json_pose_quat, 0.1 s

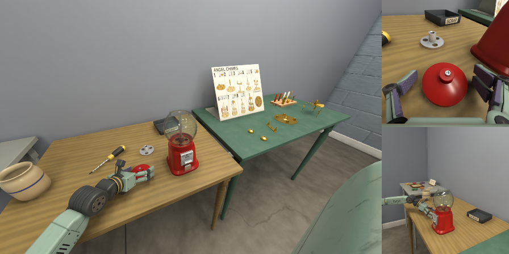R 693 -70 17, 57 -65 -50, -71 -70 11, 113. Base. Camera 230 -49 521, 70 -46 -55, -55 -83 0
{"arm": {"position": [0.693, -0.070, 0.017], "rotation": [0.237, 0.810, -0.307, 0.440], "gripper": 0.113}, "base": [0.000, 0.000, 0.000]}

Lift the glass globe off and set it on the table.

{"arm": {"position": [0.693, -0.069, 0.020], "rotation": [0.238, 0.811, -0.305, 0.438], "gripper": 0.112}}
